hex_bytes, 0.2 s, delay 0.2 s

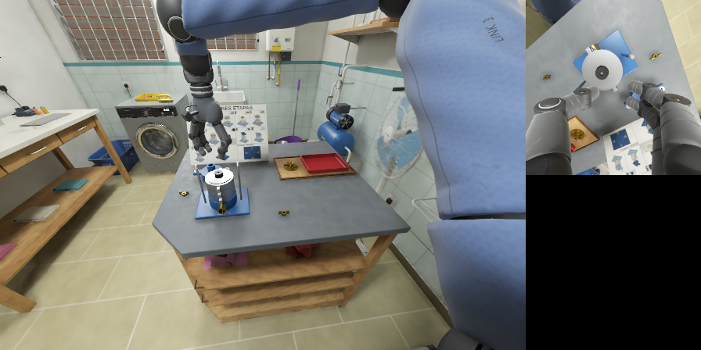R -171 285 536, -1 100 1, -88 -1 48, 47, tips 0 -36 177, 15 34 178, -15 34 178. Base. Head -12 36. Camera 507, 0 58 81, 100 0 0

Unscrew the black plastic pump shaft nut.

82B78A82B7FB7FB9BFB1D800800800800800800800800800800800800800800
